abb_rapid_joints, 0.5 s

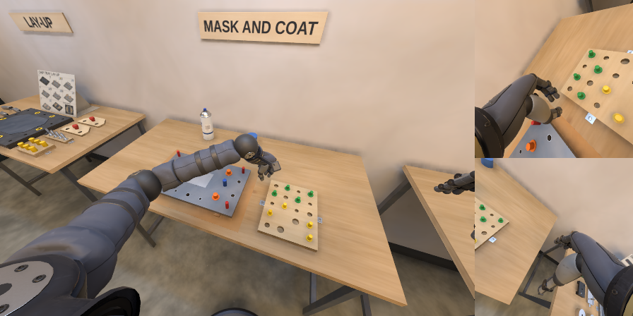R joints 94 86 -74 123 -102 76 -142, 460 -370 278, 0 0 -100, 100 0 0, 96, tips 15 -12 123, 21 106 124, 4 106 125, -13 107 122, -28 104 102. L joints 59 28 -60 97 46 -73 29, 591 57 106, 0 0 -100, -88 48 0, 18, tips 15 -30 124, 23 -63 125, 6 -63 125, -10 -39 65, -22 -39 59. Torso joints 735. Base. Head 18 41. Camera 130 26 595, 71 23 -66, 31 -95 0
T_ROB_R: MoveAbsJ [93.6,86.3,-74.3,122.9,-101.5,76.5,-142.4], vmax, fine, tool0;
T_ROB_R: g_MoveTo 96.0;
T_ROB_R: Set_thumb [15.0,-12.0,123.1];
T_ROB_R: Set_index [21.1,105.6,124.2];
T_ROB_R: Set_middle [4.0,106.3,125.3];
T_ROB_R: Set_ring [-12.5,106.7,121.6];
T_ROB_R: Set_little [-28.1,104.4,102.2];
T_ROB_L: MoveAbsJ [58.7,28.4,-60.4,96.9,45.8,-72.5,29.5], vmax, fine, tool0;
T_ROB_L: g_MoveTo 18.2;
T_ROB_L: Set_thumb [14.9,-30.1,124.2];
T_ROB_L: Set_index [23.4,-63.1,124.9];
T_ROB_L: Set_middle [5.8,-63.5,125.4];
T_ROB_L: Set_ring [-10.1,-39.2,65.0];
T_ROB_L: Set_little [-21.7,-39.2,59.2];
Set_torso [735.4];
Set_base [0.0,0.0,0.0];
Set_head [17.8,41.3];

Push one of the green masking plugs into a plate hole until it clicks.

T_ROB_L: MoveAbsJ [54.9,22.5,-64.2,92.3,42.5,-66.4,25.9], vmax, fine, tool0;
T_ROB_L: g_MoveTo 17.8;
T_ROB_L: Set_thumb [14.8,-30.2,124.2];
T_ROB_L: Set_index [23.4,-63.2,124.7];
T_ROB_L: Set_middle [5.8,-63.4,125.5];
T_ROB_L: Set_ring [-10.1,-39.3,65.4];
T_ROB_L: Set_little [-20.9,-38.9,59.3];
